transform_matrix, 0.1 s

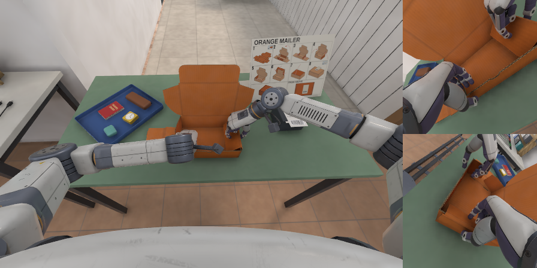R 509 -141 844, 0 -5 -100, 1 100 -5, 18, tips 15 24 124, 14 70 125, 7 43 74, -10 40 66, -21 39 60. L 442 37 844, 0 0 -100, -100 5 0, 29, tips 15 -25 124, 21 -69 125, 4 -68 125, -12 -69 121, -28 -71 109. Base. Head 0 55. Camera 123 0 1404, 58 0 -82, 0 -100 0
right matrix: -1.000 0.013 0.002 0.509 0.013 0.999 -0.049 -0.141 -0.003 -0.049 -0.999 0.844; gripper: 0.018; thumb: 0.015 0.024 0.124; index: 0.014 0.070 0.125; middle: 0.007 0.043 0.074; ring: -0.010 0.040 0.066; little: -0.021 0.039 0.060
left matrix: -0.053 -0.999 0.004 0.442 -0.999 0.053 0.002 0.037 -0.002 -0.004 -1.000 0.844; gripper: 0.029; thumb: 0.015 -0.025 0.124; index: 0.021 -0.069 0.125; middle: 0.004 -0.068 0.125; ring: -0.012 -0.069 0.121; little: -0.028 -0.071 0.109
base: 0.000 0.000 0.000
head: 0.003 0.953

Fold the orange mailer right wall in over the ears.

right matrix: -1.000 0.003 0.002 0.510 0.003 1.000 -0.021 -0.142 -0.002 -0.021 -1.000 0.865; gripper: 0.024; thumb: 0.015 0.020 0.124; index: 0.015 0.075 0.125; little: -0.021 0.039 0.059
left matrix: -0.066 -0.998 0.004 0.442 -0.998 0.066 0.002 0.039 -0.002 -0.003 -1.000 0.880; gripper: 0.034; thumb: 0.015 -0.022 0.124; index: 0.021 -0.071 0.125; middle: 0.004 -0.072 0.125; ring: -0.012 -0.072 0.121; little: -0.028 -0.074 0.109
